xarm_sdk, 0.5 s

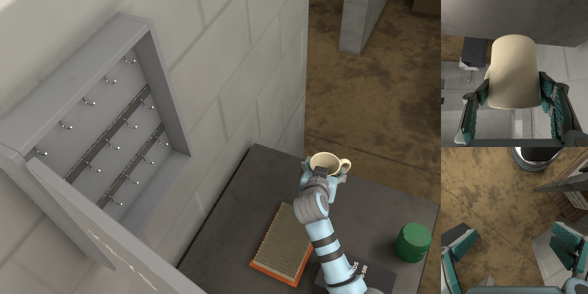R 553 -211 1004, 0 0 -100, 0 100 0, 120. L 562 329 1056, 69 -50 -52, 58 81 -1, 77. Camera 8 651 1951, 63 -7 -77, -27 -95 -14
right.set_servo_cartesian([553.1, -211.2, 1003.7, -180.0, -0.1, -180.0])
right.set_gripper_position(850)
left.set_servo_cartesian([561.7, 329.3, 1056.4, -179.4, 58.4, 144.7])
left.set_gripper_position(547)

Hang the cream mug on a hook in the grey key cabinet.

right.set_servo_cartesian([552.7, -211.5, 1003.8, -180.0, -0.1, -180.0])
left.set_servo_cartesian([561.2, 335.9, 1076.0, -179.6, 58.7, 144.6])
left.set_gripper_position(478)
